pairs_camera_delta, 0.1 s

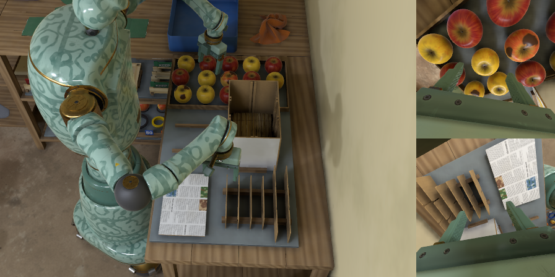R 39 108 1484, 2 61 80, -98 -15 14, 78. L 5 -289 1923, -11 67 74, 71 57 -41, 84. Base. Camera 1454, -2 -62 -79

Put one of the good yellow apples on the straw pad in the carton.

R: position x=-6 y=+25 z=-4 rotation rx=-0.6 ry=-0.1 rz=+0.3 | L: position x=+0 y=+0 z=+1
